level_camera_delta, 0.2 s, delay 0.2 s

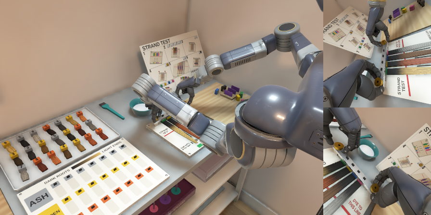R 126 633 994, 2 100 0, -87 1 50, 27, tips 15 25 124, 24 68 126, 5 66 125, -10 43 56, -22 42 51. L -3 631 867, 0 100 0, -25 0 -97, 27, tips 15 -25 124, 24 -67 126, 6 -68 126, -10 -42 56, -22 -42 51. Base. Camera 692, 2 56 83, 100 -3 0

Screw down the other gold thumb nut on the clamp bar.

R498499500500448501501t500500500i500500500m501502500r500498506l501497506 L499500500500448500501t499500500i500499500m500500500r500501506l501503508 B500500500
